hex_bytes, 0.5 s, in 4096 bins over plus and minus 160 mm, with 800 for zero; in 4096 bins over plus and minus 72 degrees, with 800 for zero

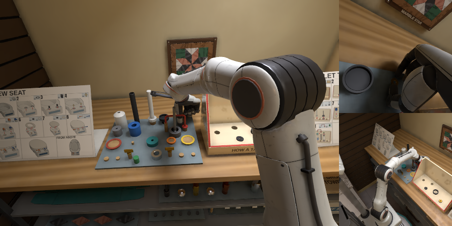R 46 525 729, 1 100 0, 39 0 92, 10, tips 25 44 155, 25 90 156, 9 61 105, -14 57 94, -30 56 85. Base. Camera 531, -3 54 84, 100 5 0

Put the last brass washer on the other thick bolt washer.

7FB80A800800800800FD080383C80580D7AC7FF800800800800800800800800800800800800
